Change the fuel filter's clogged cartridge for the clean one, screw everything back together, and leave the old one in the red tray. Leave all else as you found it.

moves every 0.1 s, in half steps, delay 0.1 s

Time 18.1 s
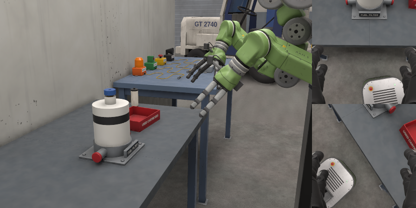C517 R547574577452581465437497578126t518426647i518574647m482574647r482426647e630565563 L536575497440577520535503594126t518574647i518426647m482426647r482574647e643550462

hold
R500494500 L500494500
R500482500e500482500 L500480500e500482500
R500466500e500466500 L500464500e500466500
R500452500e497458502 L500454500e498458501
R500450500e495458503 L500452500e498458501
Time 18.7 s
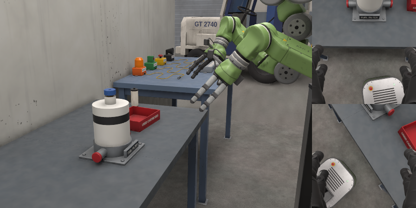C517 R547568577452581465437497578126t518426647i518574647m482574647r482426647e629561563 L536569497440577520535503594126t518574647i518426647m482426647r482574647e643547462

R500454500e498456501 L500454500e498458501
R500458500e500456500 L500458500e500458500
R500466500e503458498 L500466500e502458499
R500480500e507468496 L500480500e503466498
Le503482498
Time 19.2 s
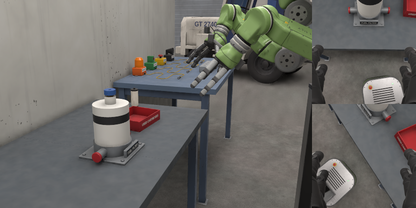C517 R546557577452581465437497578126t518426647i518574647m482574647r482426647e629550564 L536558497440577520535503594126t518574647i518426647m482426647r482574647e643535462

hold
hold
L498498501
hold
R500498500510494501500
R500498500528484503500
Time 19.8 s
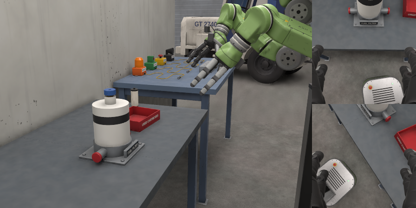C517 R547557577452581465437497578126t518426647i518574647m482574647r482426647e630548563 L536558497440577520535503594126t518574647i518426647m482426647r482574647e643533462

R499498498541476505500
R501498497545472504500
R501498497546472502500
R500498496545472500500
R498498497544470498500
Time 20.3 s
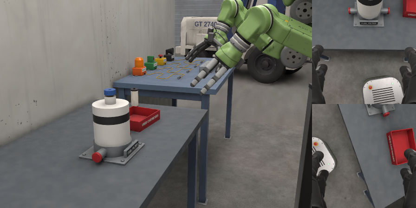C517 R547557577455588485423470556126t518426647i518574647m482574647r482426647e634546568 L536558497440577520535503594126t518574647i518426647m482426647r482574647e643533462

R499500498544470495500
R499500498543472494500
R498500497542472492500
R500500496543470489500
R501500497542470488500
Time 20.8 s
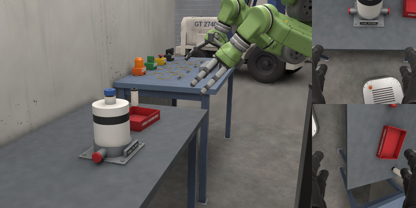C517 R546556577460591511411458517126t518426647i518574647m482574647r482426647e635543577 L536558497440577520535503594126t518574647i518426647m482426647r482574647e643533462

R499500498541472486500
R499500498541472483500
R499500498532478487500
hold
hold
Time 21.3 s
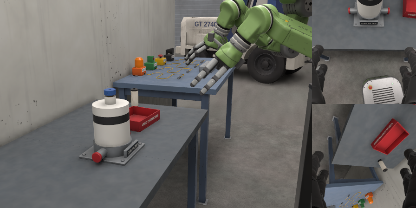C517 R546556577465587535407471479126t518426647i518574647m482574647r482426647e631538582 L536558497440577520535503594126t518574647i518426647m482426647r482574647e643533462

R500500500500500500500
hold
hold
B503499501
B513497502
L498500501 B527494505
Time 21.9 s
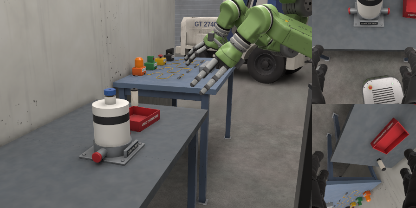C517 R546556577465587536407471478126t518426647i518574647m482574647r482426647e630538582 L535558497440577520534503594126t518574647i518426647m482426647r482574647e642533462

B540492507
B548490509
B552489510
B552489510
B547490509
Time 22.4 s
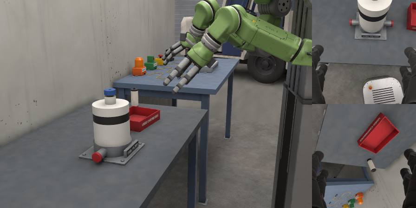C517 R520557584464587534407472475126t518426647i518574647m482574647r482426647e607538590 L512558504439578518531503595126t518574647i518426647m482426647r482574647e623533471

B538492507
B525495505
B511498502
hold
hold
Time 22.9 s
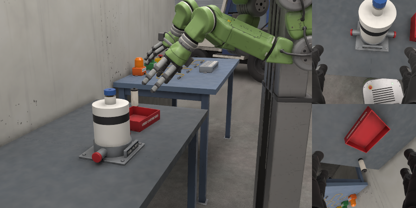C517 R505557588464587534408472473126t518426647i518574647m482574647r482426647e590538597 L498558507439578517530503595126t518574647i518426647m482426647r482574647e609532477

hold
hold
hold
hold
hold
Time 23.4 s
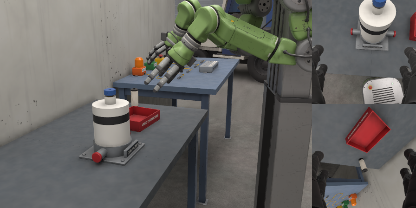C517 R506556588463587534408472473126t518426647i518574647m482574647r482426647e590538597 L500558507439577517530503595126t518574647i518426647m482426647r482574647e608533477

hold
hold
R485498481496504498500t500502500i500499500m500499500r500501500 L477498498
R462500463490506495500t500507500i500493500m500493500r500507500 L447500498500498500500
R442502447486508492500t500512500i500488500m500488500r500512500 L420502497500496500500
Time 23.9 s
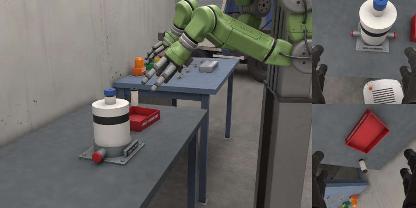C517 R504556585465588533407472476126t518428647i518573647m482573647r482427647e587538596 L496557507439577517530503595126t518574647i518426647m482426647r482574647e606534479

R429502436484510489500t500511500i500489500m500489500r500511500 L404502495501496502500
R424502430482512490500t500508499i500490499m500490499r500510499 L400502492501494502500
R425500427482514490500t500505500i500489500m500489500r500511500 L401500490499494503500
R429500426481512488500t500505500i500489500m500489500r500511500 L402498484499492503500
R432500427481512488500t500506500i500495500m500495500r500505500 L404498480500490504500
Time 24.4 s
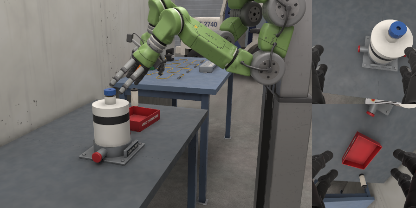C517 R485557566478595522403479490096t518442647i518554647m482554647r482446647e563535583 L470558504437576514525503597126t518574647i518426647m482426647r482574647e581544488

R431500428482514490500t500507500i500496500m500496500r500504500 L405500477502490506500
R429500429482514490500t500502500i500495500m500495500r500505500 L406502475502490506500
R429500429484512489500t500513500i500474497m500474497r500526497e422444467 L407502469502486506500e418512505
R431500428484512489500t500501500i500499500m500499500r500501500e422442467 L409502465500486507500e423508502
R434500430482512490500t500501500 L413500460500484507500
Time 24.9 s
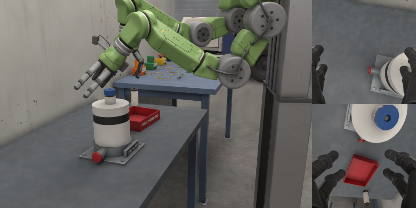C517 R466558546492599510401491505066t518454647i518536646m482536646r482464646e538525572 L443559497433574508514502599126t518574647i518426647m482426647r482574647e556547490

R441500440485512491500 L416502457501484509500
R455498455488510493500 L416502454502484511500
R472498471491506496500 L419502452502482511500
R489498486 L431502454502482511500
Ri500501500m500501500 L443502458502486511500
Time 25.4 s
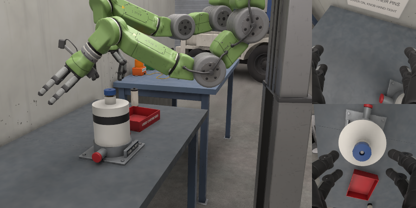C517 R453558533500600501401500514079t518452647i518547647m482547647r482453647e521517564 L419560483427569498499501600126t518574647i518426647m482426647r482574647e538545489

R504498502 L459500469501490509500
L475500480500492507500
L489502490
hold
hold
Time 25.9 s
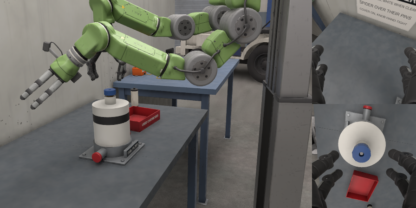C517 R453558532500600500401500514080t518452647i518548647m482548647r482453647e521518564 L410560476424565494491500600126t518574647i518426647m482426647r482574647e530544487

hold
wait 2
R504498502 L504496502
R505498504 L505496504
hold
hold
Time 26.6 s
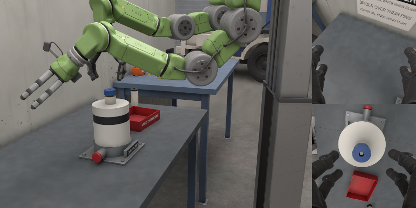C517 R453558532500600500401500514080t518452647i518548647m482548647r482453647e521518564 L410560477424565493491500600126t518574647i518426647m482426647r482574647e531544487

hold
Lt500501499i500499499m500499499r500501499
Lt500508496i500492496m500492496r500508496
Lt500517489i500482490m500482490r500518490
Lt500523484i500476485m500476485r500524485
Lt500520485i500480486m500480486r500520486
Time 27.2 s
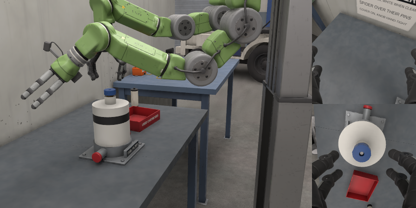C517 R453558533500600500401500514080t518452647i518548647m482548647r482453647e521518564 L410560477424565493491500600126t518587639i518414640m482414640r482586640e531544488

Lt500510491
hold
hold
hold
R506518501500502500500t500505500i500495500m500495500r500505500
R506538501t500510500i500490500m500490500r500510500
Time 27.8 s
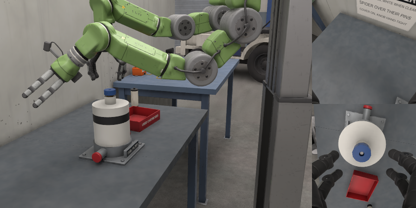C517 R453558533500600500401500514080t518452647i518548647m482548647r482453647e521518564 L410560477424565493491500600126t518601627i518399629m482399629r482601629e531544488

R507550500t500511500i500488500m500488500r500512500
R507550500t500511500i500488500m500488500r500512500
R507542500499502498500t500512500i500488500m500488500r500512500
R506528501t500512500i500488500m500488500r500512500
R504514502t500513500i500487500m500487500r500513500
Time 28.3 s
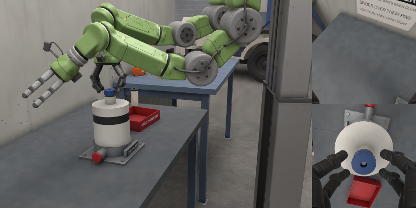C517 R454570532501600500401501516049t518468647i518532647m482532647r482468647e522525564 L410560477424565493491500600126t518601627i518399629m482399629r482601629e531544488

Rt500511500i500488500m500488500r500512500
Rt500510497i500485496m500485496r500515496
R501498502500498500500t500521490i500470485m500470485r500531485
R501498502t500517492i500476488m500475488r500525488
R503496501499496503500t500517492i500476489m500474488r500525488
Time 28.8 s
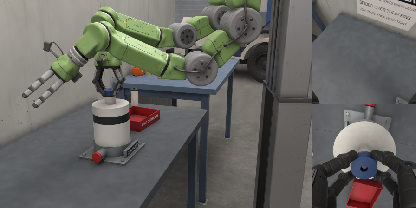C517 R454573532501600500401501515018t519483646i518517645m482518646r482482646e523526564 L410560477424565493491500600126t518601627i518399629m482399629r482601629e531544488

R503494501499488503500t499518492i500475488m500473487r500527487
R503494501500472500500t499521490i500471485m500469484r500531484
R503494501500438500500t499519491i500473487m500472486r500528486
R503494501498406501500t499514494i500479491m500478490r500522490
R503494501500392500500t499515493i500478490m500477489r500523489
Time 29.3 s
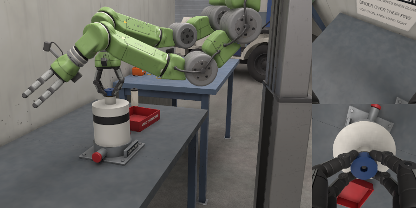C517 R455573532501600500401501489016t519484645i518516645m482517645r482484645e523525565 L410560477424565493491500600126t518601627i518399629m482399629r482601629e531544488

R503494501500390500500t499518492i500475488m500473487r500526487e500476500 Le497502499
R503494501500390500500t499520491i500471486m500470485r500529485
R503494501500390500500t499521489i500470484m500469483r500531483
R503494501498390501500t499521490i500471485m500470484r500530484
R503494501498390501500t499520490
